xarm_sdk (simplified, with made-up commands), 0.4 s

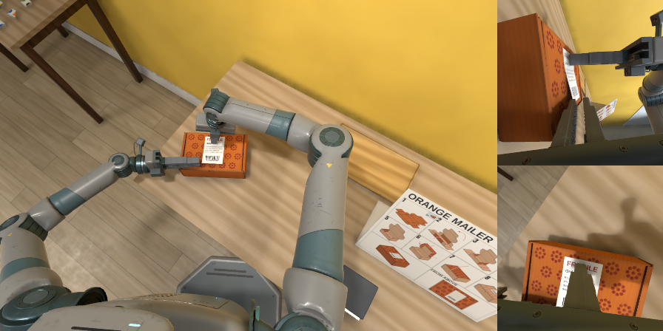R 653 38 93, 7 21 -98, 4 -98 -20, 0. L 556 90 104, 17 -97 -15, 3 -15 99, 13. Base. Camera 182 -162 1042, 37 6 -93, 7 -100 -4
right.set_servo_cartesian([652.9, 38.4, 92.7, -168.3, -4.1, 1.2])
right.set_gripper_position(0)
left.set_servo_cartesian([556.0, 90.3, 103.7, 98.8, 0.1, 9.7])
left.set_gripper_position(89)
base.move(0.0, 0.0, 0.0)

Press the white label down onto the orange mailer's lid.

right.set_servo_cartesian([652.8, 38.4, 89.5, -168.1, -4.2, 1.2])
left.set_servo_cartesian([557.0, 85.3, 121.4, 98.7, -0.3, 10.9])
left.set_gripper_position(26)
base.move(0.0, 0.2, 0.0)
